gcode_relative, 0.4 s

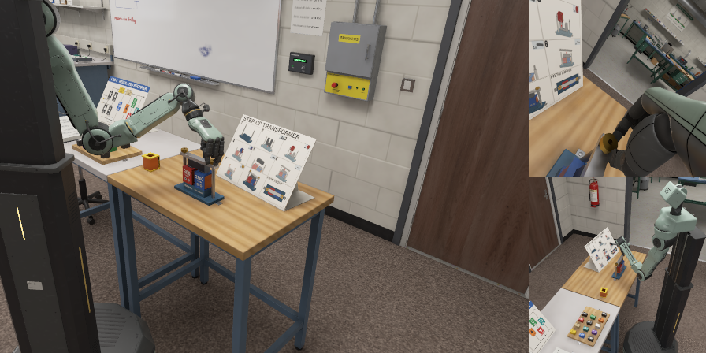R 160 -519 1052, -5 -2 -100, -63 -77 5, 3, tips 15 40 147, 23 71 149, 8 54 76, -14 52 67. Base. Camera -1127 -687 1569, 92 -2 -40, 1 -100 7

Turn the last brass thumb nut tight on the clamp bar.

G91 G1 X0.0 Y0.0 Z0.0 A0.0 B0.0 C0.0 S0.0
M100 (thumb) -10.8 -0.6 1.1
M100 (index) 0.6 -3.6 -1.1
